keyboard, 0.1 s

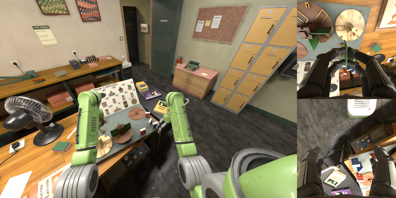R 137 588 396, 0 100 0, -97 0 -24, 126, tips 18 -74 147, 18 74 147, -18 74 147, -18 -74 147. L -332 536 386, -24 96 14, -82 -13 -55, 0, tips 19 6 146, 18 -8 146, -18 -8 146, -18 7 146. Base. Head -14 40. Camera 800, 0 64 77, 100 0 0

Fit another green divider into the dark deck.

L> w1 B -19 -11 0.0
